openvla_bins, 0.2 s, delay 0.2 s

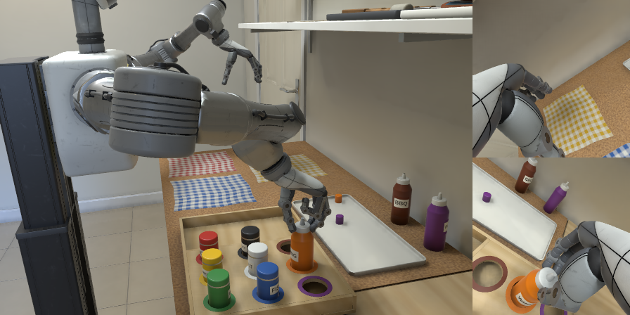R 146 145 885, 4 95 32, 98 -10 16, 27, tips 15 26 134, 26 69 135, 7 69 135, -12 46 60. L 19 -270 1424, 4 95 32, -97 12 -23, 104, tips 9 10 133, 25 -112 135, 6 -113 135, -11 -113 131. Base. Camera 568, -4 -95 -32

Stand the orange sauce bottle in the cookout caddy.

128 128 128 128 128 128 98 127 123 128 128 133 128 128 135 128 128 127 130 128 128 128 128 128 128 255 128 128 128 128 128 128 128 128 128 128 128 128 128 128 128
